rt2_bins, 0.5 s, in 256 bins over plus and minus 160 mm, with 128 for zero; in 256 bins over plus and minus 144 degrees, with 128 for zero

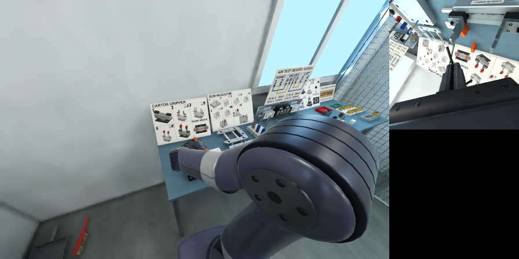R 458 13 1080, 68 -47 -56, 1 77 -64, 4. Base. Camera 24 135 1550, 76 -17 -62, -22 -98 0

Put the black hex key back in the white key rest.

0 145 89 118 149 123 135 254 128 128 128
